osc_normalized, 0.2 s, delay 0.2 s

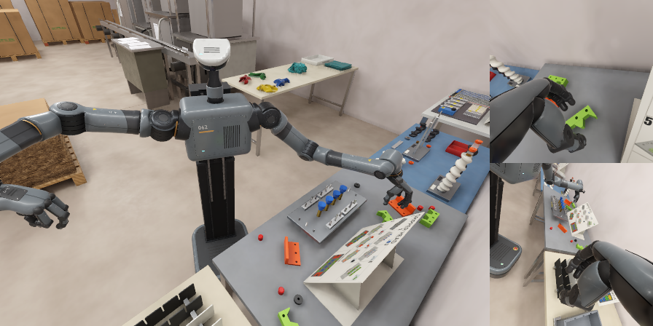R 447 -501 411, 1 1 -100, 17 98 1, 33, tips 17 22 124, 26 71 125, 6 71 124, -13 40 67. L 454 705 156, 12 -19 -97, -28 -95 15, 57, tips 16 -10 123, 27 -83 125, 6 -83 124, -13 -40 67. Base. Camera 938 -133 898, -76 23 -61, 27 96 2

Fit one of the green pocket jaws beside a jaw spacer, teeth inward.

[0.000, 0.000, 0.000, 0.000, 0.000, 0.000, 0.32, 0.000, 0.000, 0.000, 0.000, 0.000, 0.000, 0.000, 0.000, 0.000, 0.000, 0.000, 0.000, -0.003, 0.050, -0.185, -0.007, -0.005, 0.022, -0.18, 0.000, 0.000, 0.000, 0.000, 0.000, 0.000, 0.000, 0.000, 0.000, 0.000, 0.000, 0.000, 0.000, 0.000, 0.000]
